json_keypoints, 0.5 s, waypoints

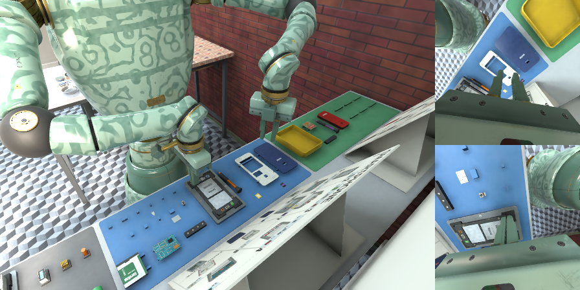R 382 -20 30, 1 -1 -100, -100 0 -1, 1. L 434 204 113, 1 0 -100, 87 50 1, 20. Base. Camera 793 -236 542, -62 45 -64, 59 80 -1
{"right": {"points": [380.6, -19.3, 150.0, 392.5, -20.1, 30.1, 371.2, -20.2, 29.9]}, "left": {"points": [433.1, 203.7, 232.5, 451.2, 213.6, 112.7, 416.7, 193.8, 112.4]}, "base": [0.0, 0.0, 0.000]}

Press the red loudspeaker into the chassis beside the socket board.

{"right": {"points": [385.3, -12.2, 145.1, 396.7, -13.1, 25.2, 376.7, -13.1, 25.0]}, "left": {"points": [433.1, 203.8, 232.5, 451.3, 213.7, 112.6, 416.7, 193.9, 112.3]}, "base": [0.2, 0.0, 0.000]}
